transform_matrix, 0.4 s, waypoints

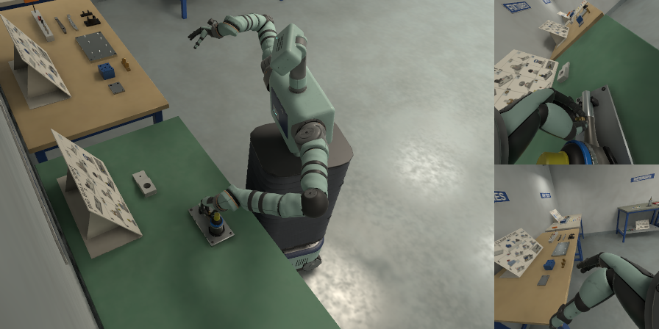R 358 -459 1149, 78 9 -62, 1 -99 -13, 81, tips 13 -10 103, 18 89 104, 3 90 105. L 462 267 879, 0 0 -100, -69 73 0, 4, tips 14 -32 103, 20 -50 105, 4 -47 104. Base. Camera 717 1206 2235, -25 -62 -74, -95 30 8
right matrix: 0.624 0.012 0.782 0.358 -0.091 -0.992 0.087 -0.459 0.777 -0.125 -0.618 1.149; gripper: 0.081; thumb: 0.013 -0.010 0.103; index: 0.018 0.089 0.104; middle: 0.003 0.090 0.105
left matrix: -0.727 -0.687 0.004 0.462 -0.687 0.727 0.000 0.267 -0.003 -0.003 -1.000 0.879; gripper: 0.004; thumb: 0.014 -0.032 0.103; index: 0.020 -0.050 0.105; middle: 0.004 -0.047 0.104
base: 0.000 0.000 0.000

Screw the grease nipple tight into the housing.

right matrix: 0.624 0.012 0.781 0.358 -0.090 -0.992 0.087 -0.459 0.776 -0.125 -0.618 1.148
left matrix: -0.725 -0.689 0.003 0.462 -0.689 0.725 -0.002 0.266 -0.001 -0.003 -1.000 0.880; gripper: 0.009; thumb: 0.014 -0.029 0.103; index: 0.020 -0.053 0.105; middle: 0.004 -0.050 0.104
